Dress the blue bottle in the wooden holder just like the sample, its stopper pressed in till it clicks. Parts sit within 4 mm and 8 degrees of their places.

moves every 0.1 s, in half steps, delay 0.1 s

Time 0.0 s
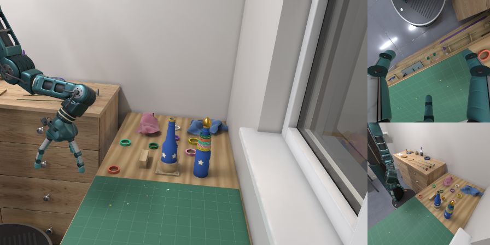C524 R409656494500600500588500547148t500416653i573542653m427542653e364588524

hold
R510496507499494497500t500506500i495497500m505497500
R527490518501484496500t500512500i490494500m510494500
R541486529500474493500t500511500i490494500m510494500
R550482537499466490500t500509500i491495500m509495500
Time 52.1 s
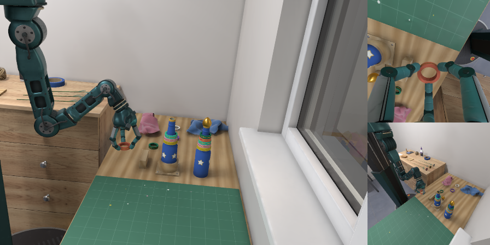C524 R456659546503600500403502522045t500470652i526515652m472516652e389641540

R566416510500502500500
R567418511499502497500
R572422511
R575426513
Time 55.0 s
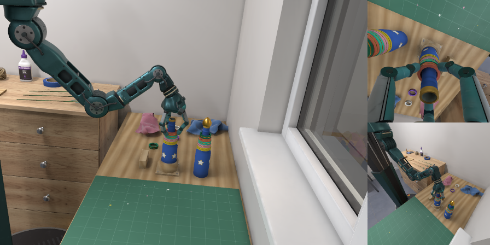C524 R499648555500600500402500521047t500469652i527516652m471517652e425623547

Ri501500500m499500500
Rt500498500i501501500m499501500
Rt500498500i502501500m498501500
Rt500497500i502501500m498501500
Rt500495500i505503500m496502500
Rm498501500
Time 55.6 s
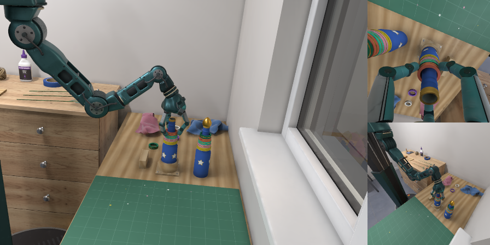C524 R499648555500600500402500520052t500466652i529517652m469518652e425623547

Rt500497500
Rm499500500
R500486500
R500462500
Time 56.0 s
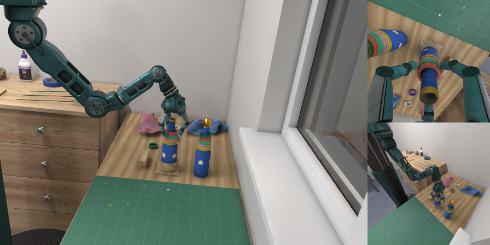C524 R499648555500600500402500520059t500463652i533519652m467519652e426622547

R499434502
R497410505
R491418525500498500500
R478452555499496502500
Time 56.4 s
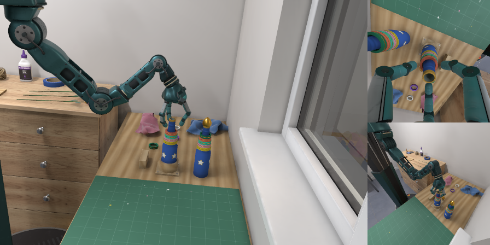C524 R499632556501600500402501520059t500462652i533519652m467519652e432616550

R471502574499496502500
R470546578
R472576572t500499500
R475584567
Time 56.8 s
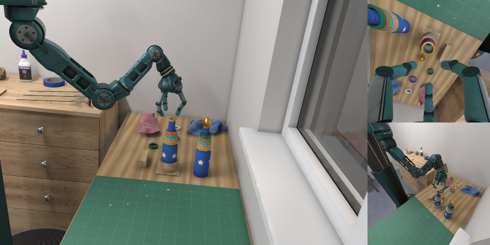C524 R492638573500600500402500518059t500462652i533519652m467519652e425620557

R474586565
R475588563
R475588563
R474588562
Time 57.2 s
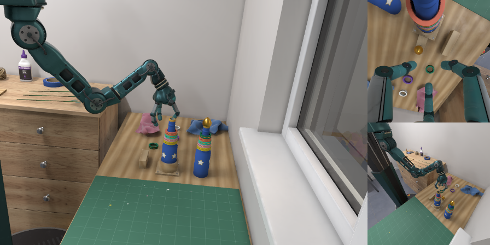C524 R487655585500600500402500518060t500462652i533519652m467519652e416626561

R472588561
R472588561501502498500
R477578554
R480560542500502500500
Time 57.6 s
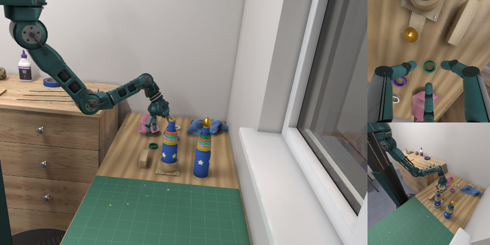C524 R481674599500600499402500519060t500462652i533519652m467519652e411628565

R486538529
R493518514
hold
R498502499
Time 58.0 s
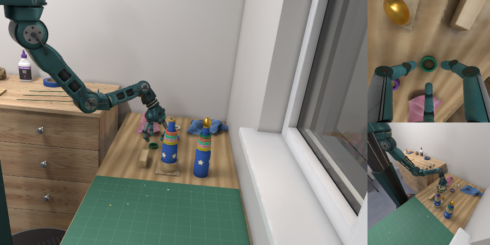C524 R479681604500600499402500520060t500462652i533519652m467519652e410627567

hold
R500500500
hold
R501512498
